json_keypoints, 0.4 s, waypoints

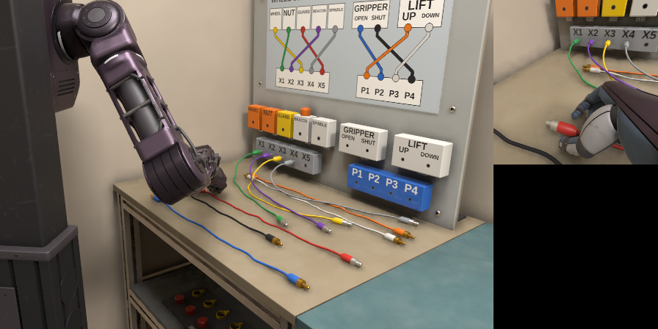R 348 -294 16, 47 47 -75, 71 -70 0, 17, tips 12 19 104, 13 60 105, 5 36 62, -8 34 55, -18 32 49. Base. Camera -761 -495 408, 96 7 -28, 8 -100 1
{"arm": {"points": [292.2, -350.5, 106.1, 335.0, -280.7, 16.4, 361.4, -306.7, 16.4], "thumb": [12.4, 18.6, 104.5], "index": [12.8, 60.2, 105.4], "middle": [5.3, 36.5, 62.2], "ring": [-8.2, 33.9, 55.5], "little": [-18.3, 32.2, 49.5]}, "base": [0.0, 0.0, 0.000]}

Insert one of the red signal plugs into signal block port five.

{"arm": {"points": [296.5, -346.8, 99.7, 339.5, -277.3, 10.0, 365.4, -302.7, 10.0], "thumb": [12.4, 20.2, 104.5], "index": [12.8, 58.0, 105.4], "middle": [5.2, 36.7, 62.0], "ring": [-8.3, 34.0, 55.1], "little": [-18.1, 32.2, 49.5]}}
